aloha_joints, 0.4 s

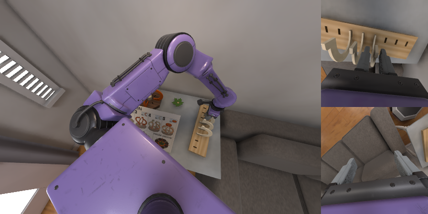R joints 156 -9 -79 101 57 -101 -50, 262 -559 520, 0 0 -100, 0 100 0, 94. L joints 116 -8 34 80 -25 -53 -7, 508 0 152, 0 0 -100, 96 29 0, 25. Torso joints 822. Base. Head 40 60. Camera 101 43 761, 38 32 -87, 64 -77 0
[2.019, -0.138, 0.587, 1.403, -0.437, -0.925, -0.118, 0.27, 2.716, -0.157, -1.376, 1.760, 0.994, -1.758, -0.867, 1.00, 0.822, 0.000, 0.000, 0.000, 0.697, 1.049]

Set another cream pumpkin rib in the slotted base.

[2.030, -0.134, 0.591, 1.409, -0.432, -0.932, -0.117, 0.00, 2.716, -0.156, -1.376, 1.760, 0.994, -1.758, -0.867, 1.00, 0.822, 0.000, 0.000, 0.000, 0.696, 1.049]
